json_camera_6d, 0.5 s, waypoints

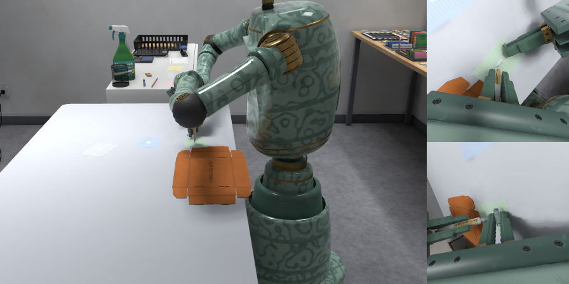R -78 -33 1773, -14 90 -41, -4 41 91, 10. L -71 -43 1693, 5 69 72, 79 -47 39, 12. Base. Camera 1405, 0 -93 -37
{"right": {"position": [-0.078, -0.033, 1.773], "rotation": [-0.990, -0.140, 0.020, -0.039, 0.409, 0.912], "gripper": 0.010}, "left": {"position": [-0.071, -0.043, 1.693], "rotation": [-0.606, -0.554, 0.570, 0.794, -0.465, 0.392], "gripper": 0.012}, "base": [0.000, 0.000, 0.000]}

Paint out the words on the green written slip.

{"right": {"position": [-0.078, -0.031, 1.774], "rotation": [-0.990, -0.139, 0.020, -0.039, 0.405, 0.914], "gripper": 0.000}, "left": {"position": [-0.071, -0.045, 1.685], "rotation": [-0.607, -0.552, 0.572, 0.793, -0.466, 0.392], "gripper": 0.000}, "base": [0.000, 0.000, 0.000]}
